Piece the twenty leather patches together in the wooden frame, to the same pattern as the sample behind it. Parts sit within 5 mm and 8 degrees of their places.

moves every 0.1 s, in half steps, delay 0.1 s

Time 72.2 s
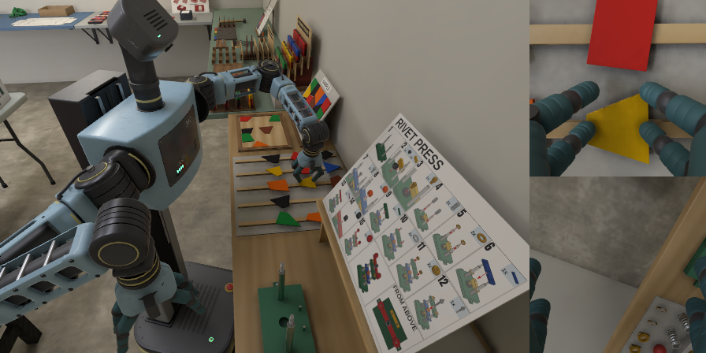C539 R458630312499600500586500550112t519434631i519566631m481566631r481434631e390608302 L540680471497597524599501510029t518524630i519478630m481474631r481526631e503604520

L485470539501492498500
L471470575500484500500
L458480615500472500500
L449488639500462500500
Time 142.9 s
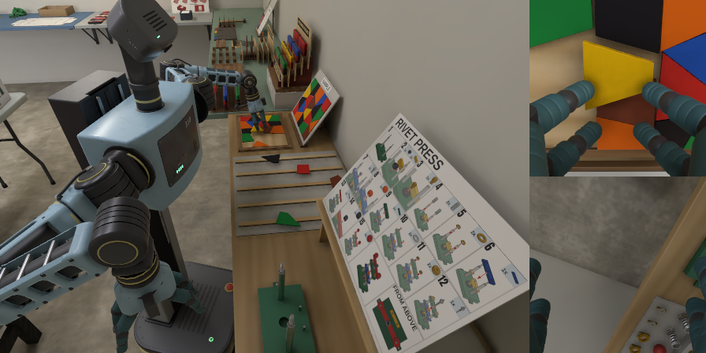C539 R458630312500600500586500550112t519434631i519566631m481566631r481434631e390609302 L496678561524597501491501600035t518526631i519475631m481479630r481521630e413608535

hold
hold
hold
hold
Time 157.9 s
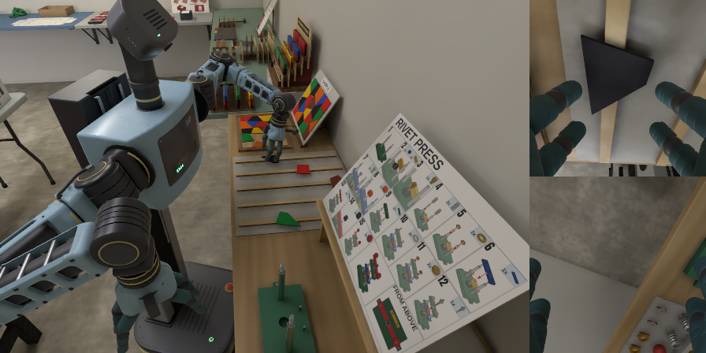C539 R458630312499600500586500550112t519434631i519566631m481566631r481434631e390608302 L506677503477597495520500402054t518536631i519465631m481465631r481535631e456605546

L494516499t500495500i500505500m500505500r500495500
Lt500488500i500512500m500512500r500488500
L502506501
Lt500498500i500502500m500502500r500499500
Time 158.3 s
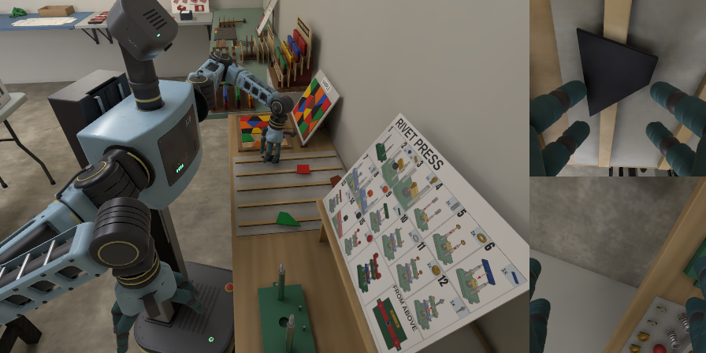C539 R458630312499600500586500550112t519434631i519566631m481566631r481434631e390608302 L504680502477597495520500402047t518532631i519469631m481469631r481532631e456605546

L502500501t500497500i500506499m500505499r500495499
L502500501t500497500i500507499m500505499r500495499
L504500502
hold
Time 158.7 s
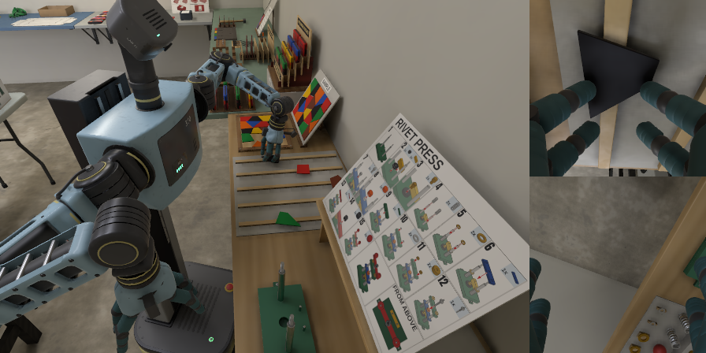C539 R458630312500600500586500550112t519434631i519566631m481566631r481434631e390608302 L504680502477597495521500402032t518524631i519476631m481479631r481522630e456605546

L502496501
L499486502
L495476507500494500500t500496499
L488472523500464500500e453502503
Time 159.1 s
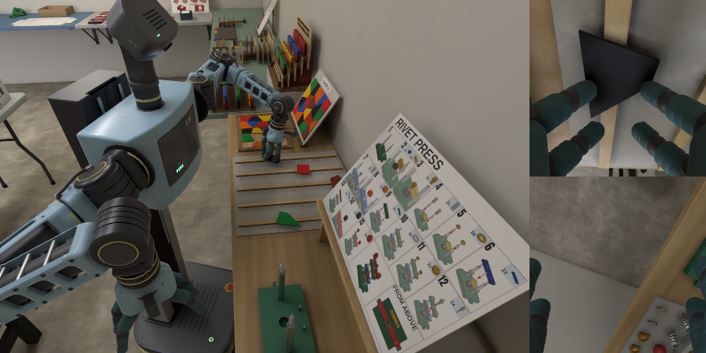C539 R458630312499600500586500550112t519434631i519566631m481566631r481434631e390608302 L505679503477597495520500402032t518525631i519476632m481481630r481520630e456605546

L478474540500430500500e425504502
L475480550500400500500e407506498
L479488552500386500500e409508493
L487494549500382500500e417506490
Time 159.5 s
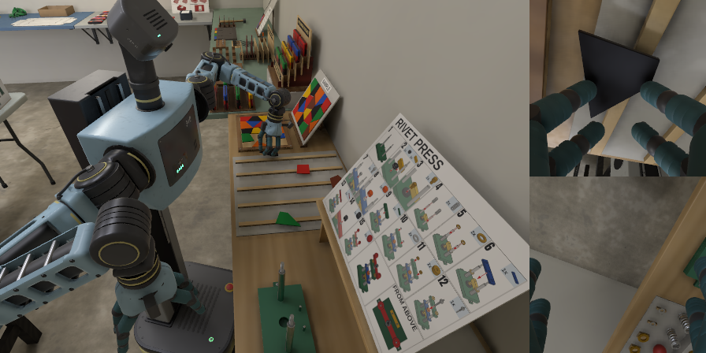C539 R458630312499600500586500550112t519434631i519566631m481566631r481434631e390608302 L503675507480597488549500413032t518525631i519476632m481481630r481519630e446605546

L494498548500380500500e425504486
L499498546500380500500e430504484
L503498547500380500500e436508482
L505500548500380500500e445506482
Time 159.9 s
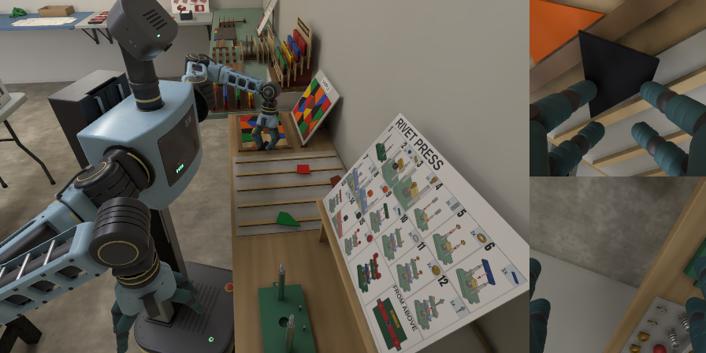C539 R458630312500600500586500550112t519434631i519566631m481566631r481434631e390608302 L501674515492597478593500463032t518525631i519476632m481482630r481519630e433606544

L508500552500380500500e449506482
L509500554500380500500e455504482
L512500558500378500500e457502483
L513500560500378500500e467502485
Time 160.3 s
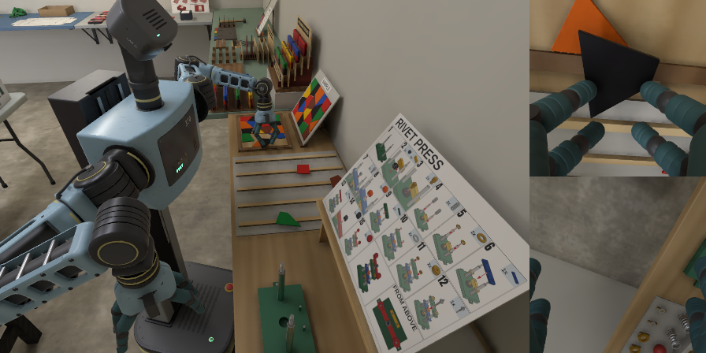C539 R458630312500600500586500550112t519434631i519566631m481566631r481434631e390608302 L503674523507597477595500530032t518525631i519476632m481482630r481519630e424607541

L514500563500378500500e473502488
L512502567500380500500e480500491
L514504572500380500500e489504495
L515508579500380500500e500506500
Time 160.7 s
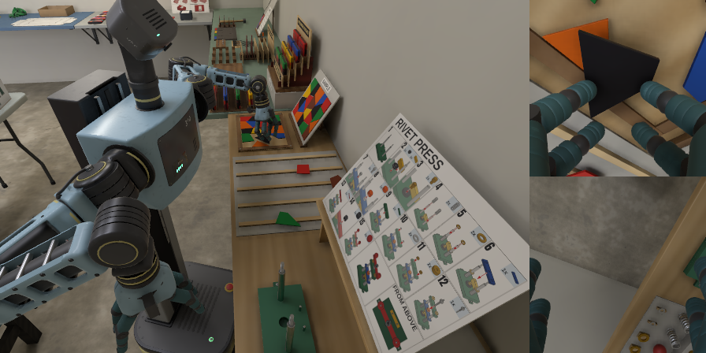C539 R458630312500600500586500550112t519434631i519566631m481566631r481434631e390608302 L505675534520597487554500584032t518525631i519476632m481482630r481519630e419607539

L516512582500386500500e511506505
L513518565502412501500e515508506
L508522545502442501500e516502507
L505518524503470499500e509502504
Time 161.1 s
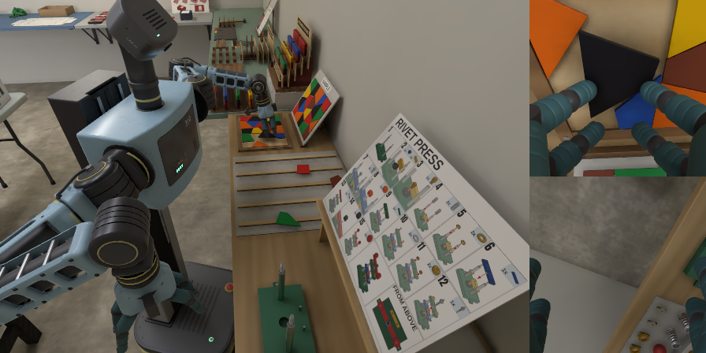C539 R458630312500600500586500550112t519434631i519566631m481566631r481434631e390608302 L508676545524597500499501600032t518525631i519476632m481482630r481519630e420608539

hold
hold
hold
hold
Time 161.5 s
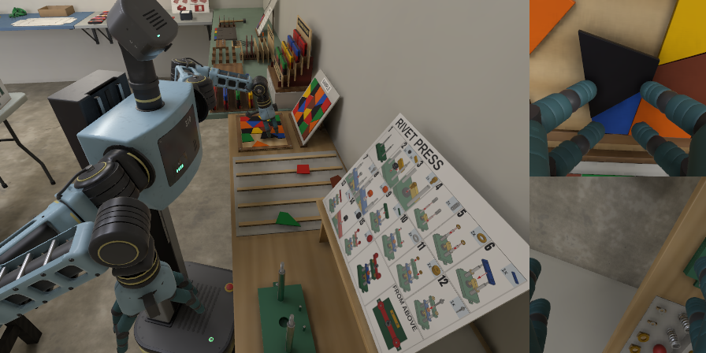C539 R458630312500600500586500550112t519434631i519566631m481566631r481434631e390609302 L508679550524597505481500598032t518525631i519476632m481482630r481519630e421608540

L501502498
L502506496
L502508496
hold
L500504500
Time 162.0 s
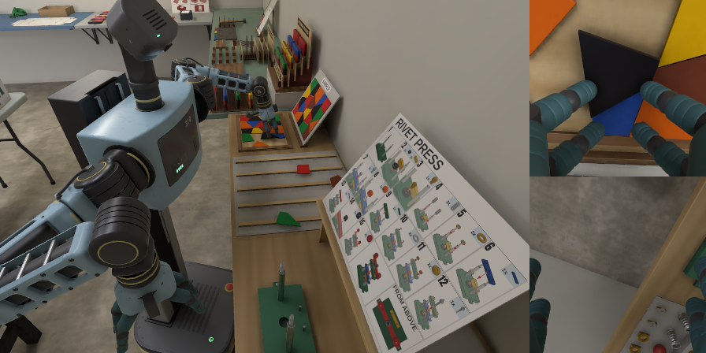C539 R458630312500600500586500550112t519434631i519566631m481566631r481434631e390609302 L509680550524597505481499598032t518525631i519476632m481482630r481519630e422608540

L499502502498500499500i500506498
Lt500500499i500502498m500496500r500503500
L500498500t500505500i500495499m500490501r500509501
Lt500508500i500491500m500486501r500513501
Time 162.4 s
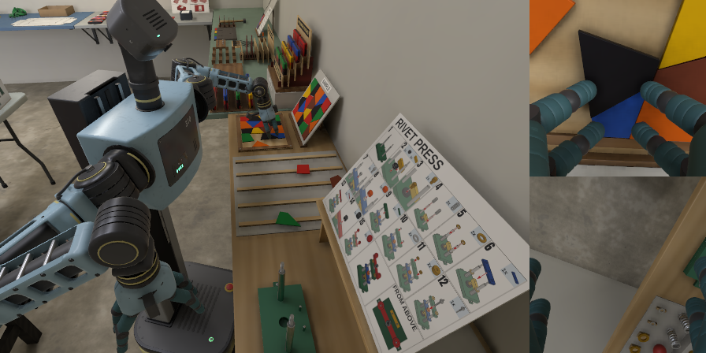C539 R458630312500600500586500550112t519434631i519566631m481566631r481434631e390609302 L509680550524597505481500598032t518525631i519476631m481481630r481519630e422609540

Lt500508500i500491501r500511501
Lm500493500
Lt500502500i500497500
hold
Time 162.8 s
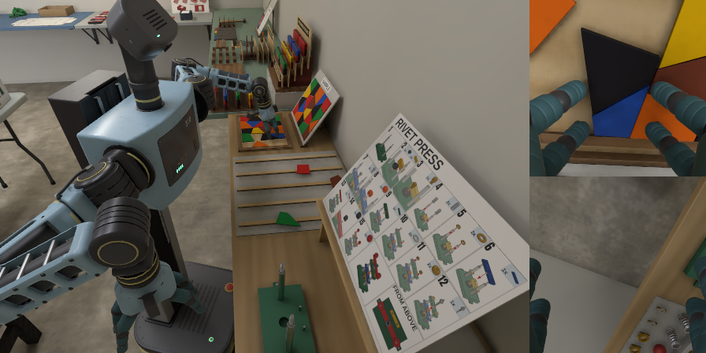C539 R458630312500600500586500550112t519434631i519566631m481566631r481434631e390609302 L509680550524597504481500598048t518533631i519469631m481469631r481531631e422608540

hold
L501486498
L506476492t500506500i500494500m500494500r500506500
L530468467t500509500i500490500m500490500r500510500
L554472437500498500500e551502518
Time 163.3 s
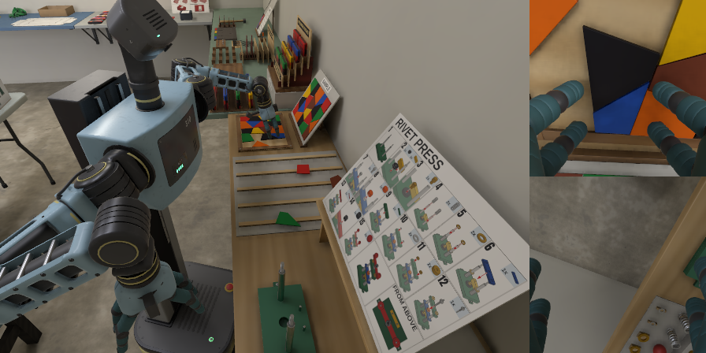C539 R458630312500600500586500550112t519434631i519566631m481566631r481434631e390609302 L509678549524597505481500598053t518535631i519466631m481466631r481534631e422608540

L583480406500496500500m500495500e582504528
L599490384500494500500i500498500
L606494370500494500500
L606498365500494500500
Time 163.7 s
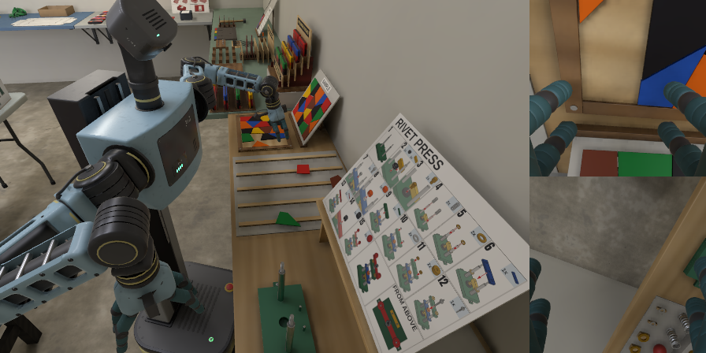C539 R457630312500600500586500550112t519434631i519566631m481566631r481434631e390608302 L520675537524597505479500598068t518542631i519458631m481458631r481542631e433608544

L603498362500492500500
L602498359498492499500
L598498358498492499500
L596500357498492499500
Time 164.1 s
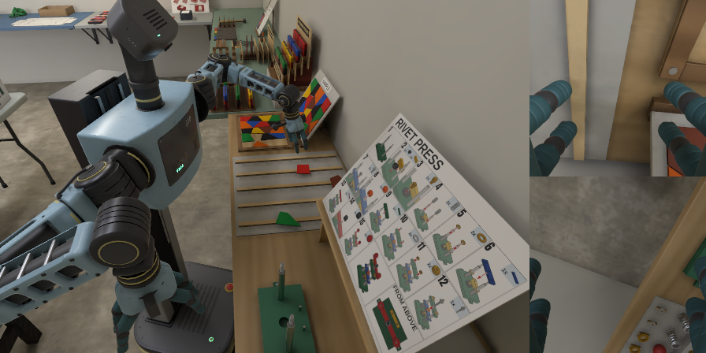C539 R458630312500600500586500550112t519434631i519566631m481566631r481434631e390608302 L538674515523597507474499597069t518542631i519458631m481458631r481542631e459606545

L593500355498492499500
Re500498500 L590498352499492497500e651480416
L586498350499492497500
L584496349499492497500
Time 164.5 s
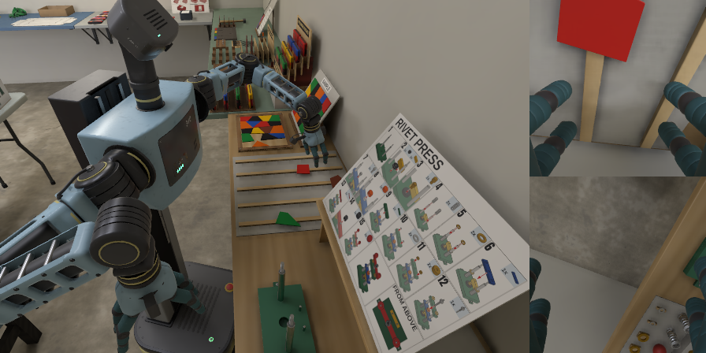C539 R458630312499600500586501550112t519434631i519566631m481566631r481434631e390608302 L553675491522597507470499595069t518542631i519458631m481458631r481542631e485603536

L581498348498492499500
L578500349498494499500
L569502358498494499500
L558504375
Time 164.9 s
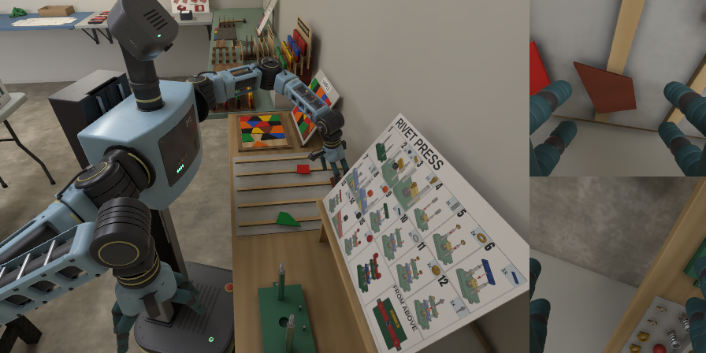C539 R458630312499600500586501550112t519434631i519566631m481566631r481434631e390608302 L567675466522597509465499594069t518542631i519458631m481458631r481542631e506602517

L541508407
L526514441499498497500
L512512473
hold
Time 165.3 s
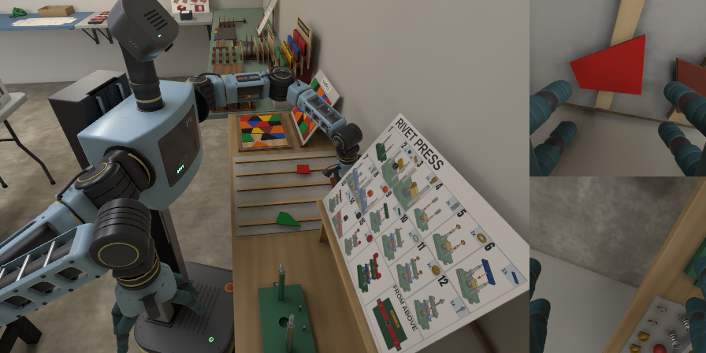C539 R458630311499600500586500550112t519434631i519566631m481566631r481434631e390608303 L575676449521597509463499593069t518542631i519458631m481458631r481542631e514604500

hold
L499500502
hold
hold
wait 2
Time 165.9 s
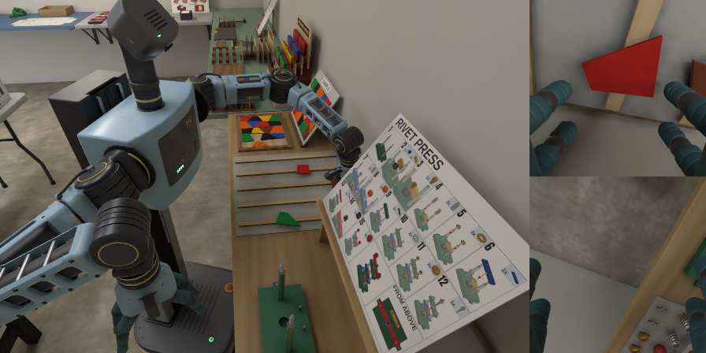C539 R458630312499600500586500550112t519434631i519566631m481566631r481434631e390608303 L576677447522597509463500593069t518542631i519458631m481458631r481542631e515604498

L498498504
hold
L498498504
L498500504
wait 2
L500506504t500498500i500503500m500503500r500497500
L502512505500502500500t500496500i500506500m500506500r500494500e502498495
L502516505t500498500i500502500m500503500r500497500
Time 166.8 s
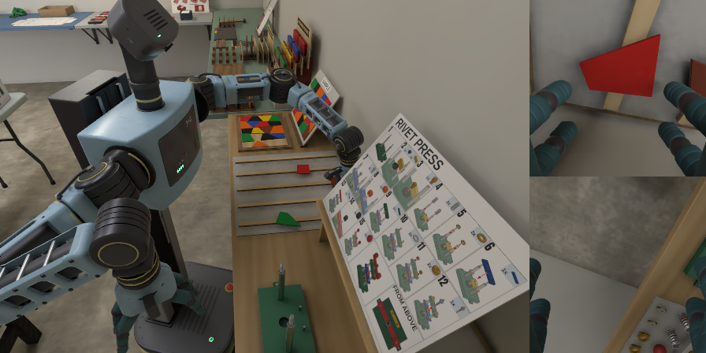C539 R458630312499600500586500550112t519434631i519566631m481566631r481434631e390608303 L576677448522597509463500593068t518542631i519458631m481458631r481542631e515604498

L501516503t500496500i500505500m500506500r500494500
L499512502t500490500i500510500m500510500r500490500
Lt500488500i500512500m500512500r500488500
L495502502t500488500i500511500m500511500r500489500
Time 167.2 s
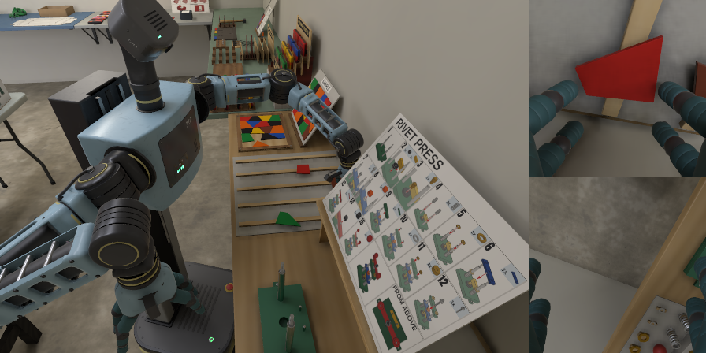C539 R458630311499600500586500550112t519434631i519566631m481566631r481434631e390609302 L577680448522597509464500593056t518536631i519464631m481465631r481535631e515605498

Lt500497499i500506499m500506499r500494499
L495500502t500497499i500507499m500506499r500494499
L496500500
hold
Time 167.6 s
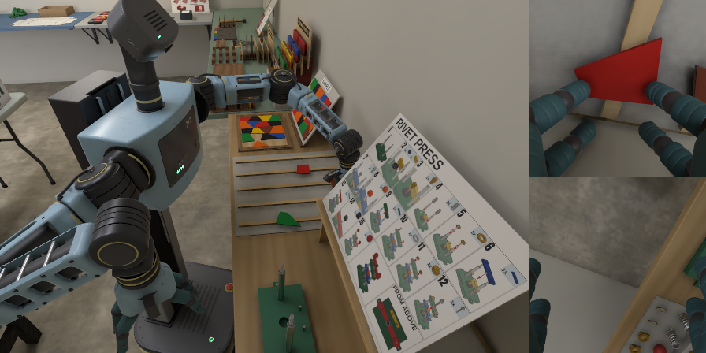C539 R458630312500600500586500550112t519434631i519566631m481566631r481434631e390609302 L576680448522597509464500593041t518528631i519472631m481475631r481525631e515605498

L497496501m500501500
L497486503
L495474511
L485468539500502500500
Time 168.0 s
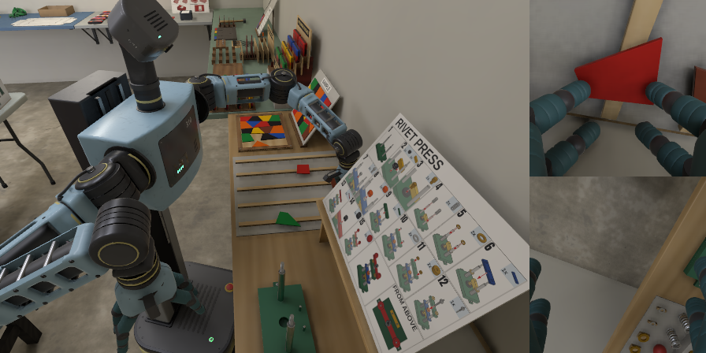C539 R458630312499600500586500550112t519434631i519566631m481566631r481434631e390609302 L576680448522597509464500593041t518528631i519472631m481478630r481522630e515604498

L470470572500504500500
L447480605500506500500
L429488626500508500500
L413496637500510500500
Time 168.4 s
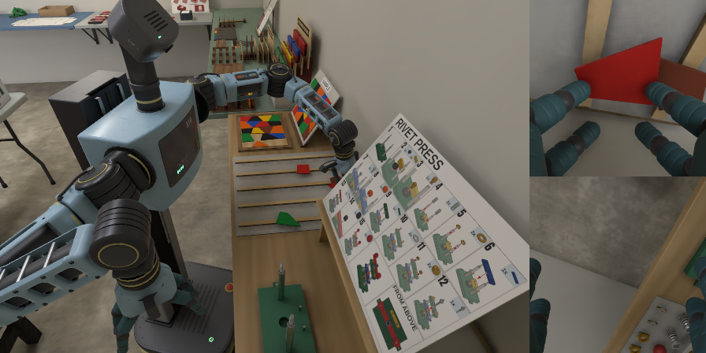C539 R458630311499600500586500550112t519434631i519566631m481566631r481434631e390609302 L572675457523597509466500594041t518528631i519472631m481478630r481522630e511602508

L404498637499514502500
L400498633499514502500
L396500631499516502500
L395500628501516503500
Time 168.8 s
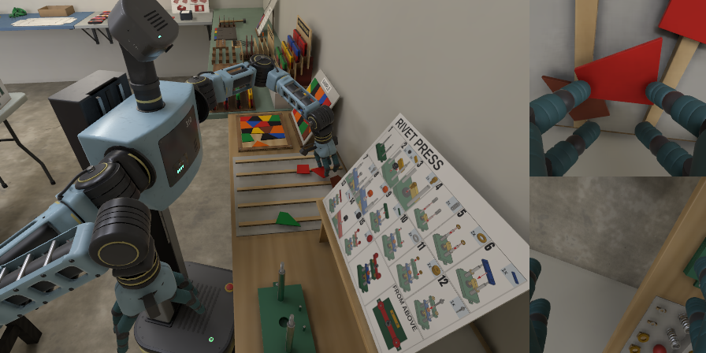C539 R458630312499600500586500550112t519434631i519566631m481566631r481434631e390609302 L558674479524597506472500596041t518528631i519472631m481478630r481522630e494602529

L393500628502516501500
L389500626502516501500
L388500625502516501500
L388500625501516503500e320520521
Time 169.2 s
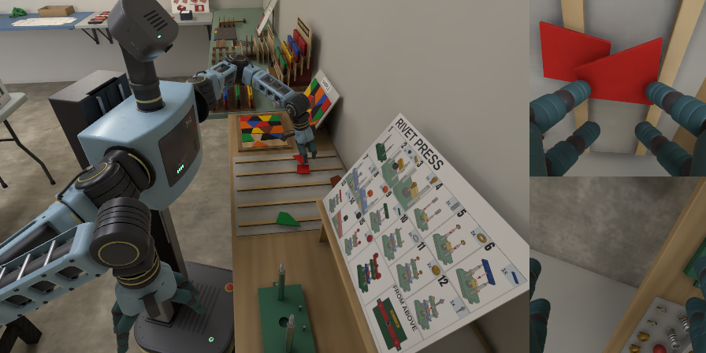C539 R458630312499600500586500550112t519434631i519566631m481566631r481434631e390609302 L541674499524597504481500598041t518528631i519472631m481478630r481522630e469605543

L386500624501516503500e323518500
L387500623501516503500e328514483
L385502622501516503500e335504468
L385502622502514501500e349498455
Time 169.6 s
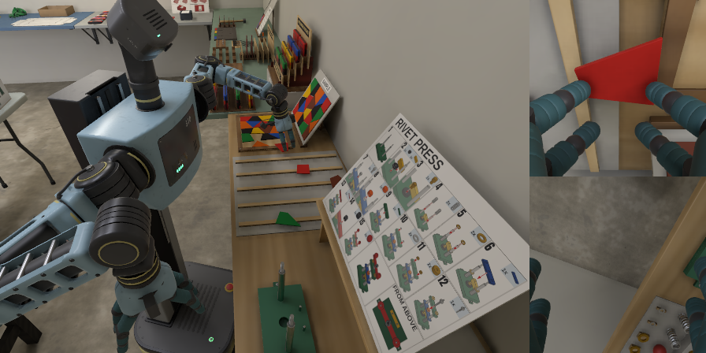C539 R458630312499600500586501550112t519434631i519566631m481566631r481434631e390608302 L523674519524597502491500600041t518528631i519472631m481478630r481522630e439608545

L386504620502512501500e368494448
L394508611502510501500
L410514596500508500500e426468460
L436522566e460462478
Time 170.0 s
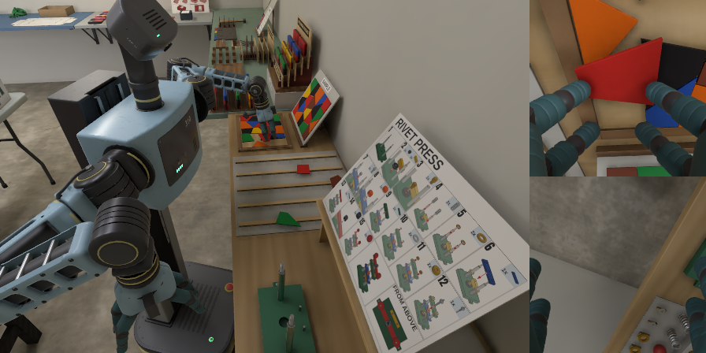C539 R457630312500600500586500550112t519434631i519566631m481566631r481434631e390608302 L505675539524597500498500600041t518528631i519472631m481478630r481522630e416608537

L462524542e486464492
L482518521
hold
L499504502502500501500
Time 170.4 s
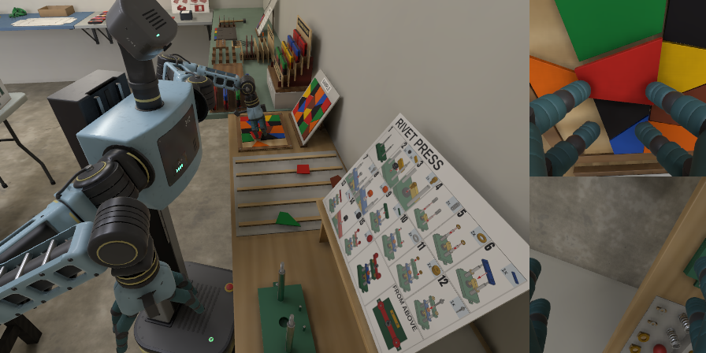C539 R457630312500600500586500550112t519434631i519566631m481566631r481434631e390608302 L496678548524597499500501600041t518528631i519472631m481478630r481522630e411602534

hold
hold
hold
hold
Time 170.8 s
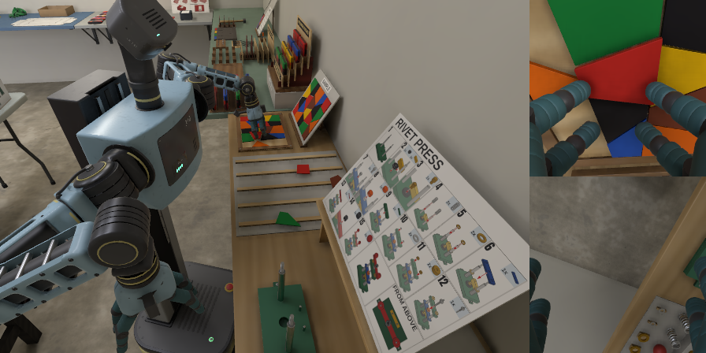C539 R458630312500600500586500550112t519434631i519566631m481566631r481434631e390608302 L496679548524597500501500600041t518528631i519472631m481478630r481522630e411602535

hold
L501500498
hold
hold
L501500498
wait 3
L500502500500502500500
L500504500e507490503
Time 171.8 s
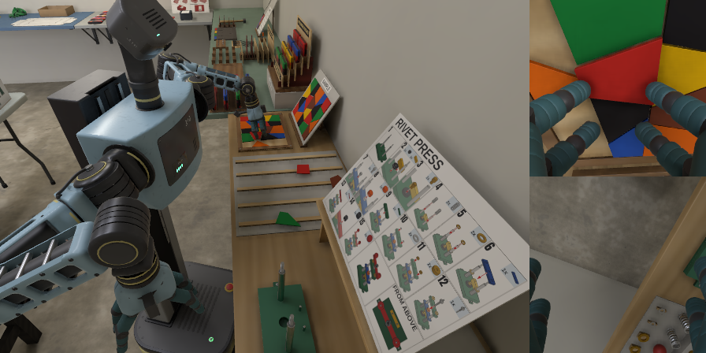C539 R458630312500600500586500550112t519434631i519566631m481566631r481434631e390608302 L496679547524597500500500600041t518528631i519472631m481478630r481522630e411602535

L499506502e511480505
L499506502i500505499r500501500e513478506
Lt501500500i500502499m500496500r500504500e507486503
Lt500505501i500495500m500490501r500510501
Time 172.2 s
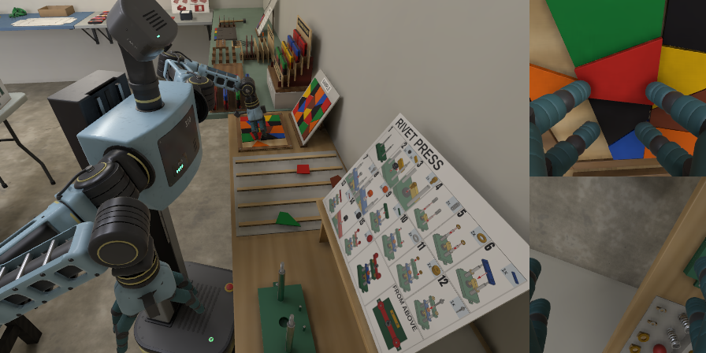C539 R458630312500600500586500550112t519434631i519566631m481566631r481434631e390609302 L496680548524597500501500600041t518528631i519472631m481478630r481522630e413600535

L498500499t500509501i500491500m500486501r500514501
Lt500508500i500491500m500488500
Li500494500
hold
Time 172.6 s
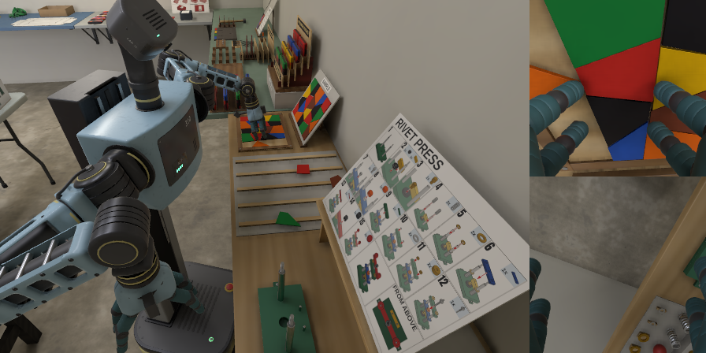C539 R458630312500600500586500550112t519434631i519566631m481566631r481434631e390608302 L496680548524597500501500600055t519536631i519465631m481466631r481534631e413599535

hold
hold
L501488498
L503478493499502502500t500499500i500502500m500502500r500498500
L519472471500512504500i500501500m500501500r500499500
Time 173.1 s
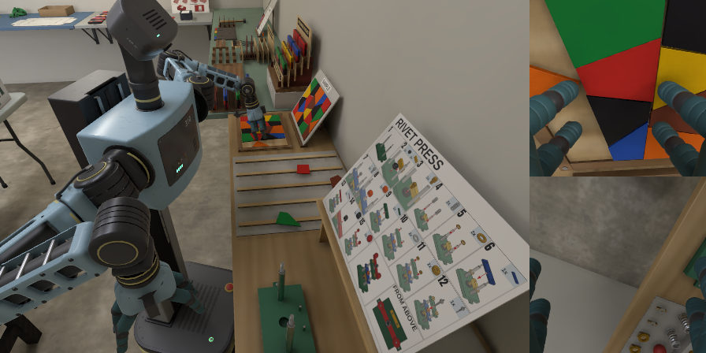C539 R458630312500600500586500550112t519434631i519566631m481566631r481434631e390608302 L496680548524597500501500600059t519538631i519463631m481462631r481537631e413599535

L538474445500526509500
L556482413502550514500
L569492395504570519500e600506546
L573498386507586523500
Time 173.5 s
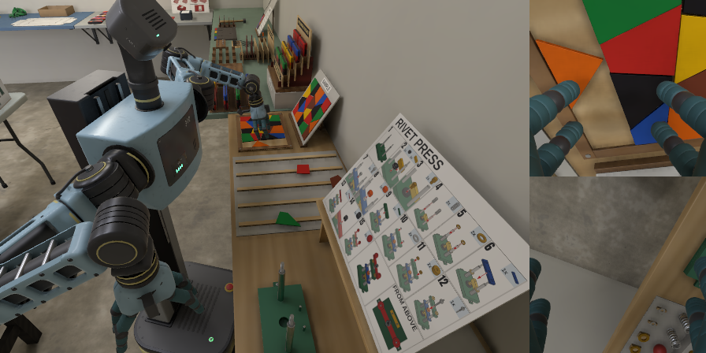C539 R457630312500600500586500550112t519434631i519566631m481566631r481434631e390608302 L500675540520598498513500599057t519537631i519464631m481463631r481536631e418597538

L573502390511592525500
L570502397515596524500
L567500403518596523500
L571498404522598520500
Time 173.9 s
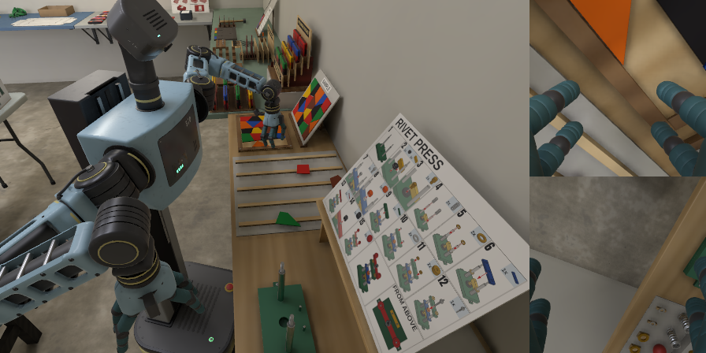C539 R458630312500600500586500550112t519434631i519566631m481566631r481434631e390608302 L511675525506600497554499584057t519537631i519464631m481463631r481536631e440599545

L574498406524598515500
L582498403526596511500
L588498401525590507500
L584498404522576505500e637526447
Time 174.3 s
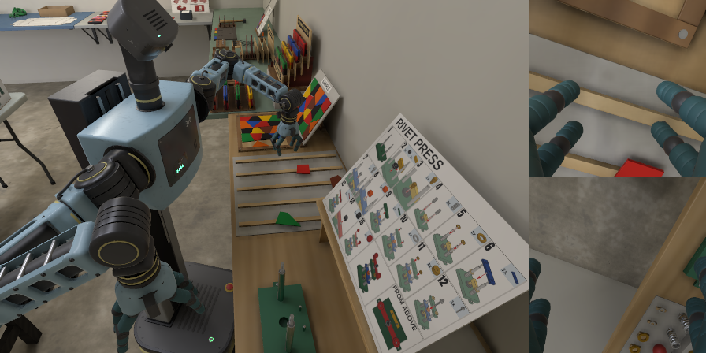C539 R458630312500600500586500550112t519434631i519566631m481566631r481434631e390608302 L524675508496599511593500536057t519537631i519464631m481463631r481536631e466603544

L575500415517560501500
L554506438512538499500
L532512462505522498500
hold
